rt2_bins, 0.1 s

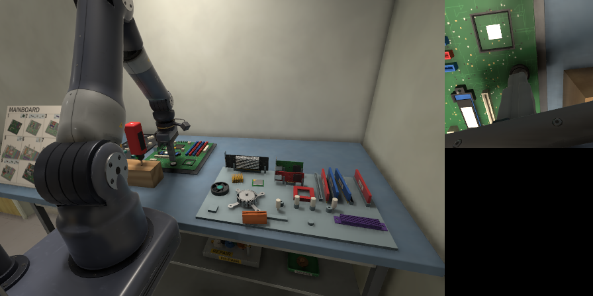R 472 85 51, 0 0 -100, -98 -20 0, 0. Base. Camera -183 -334 424, 86 28 -42, 27 -96 -7

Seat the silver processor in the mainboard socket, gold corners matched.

0 128 128 130 128 128 128 255 128 128 128
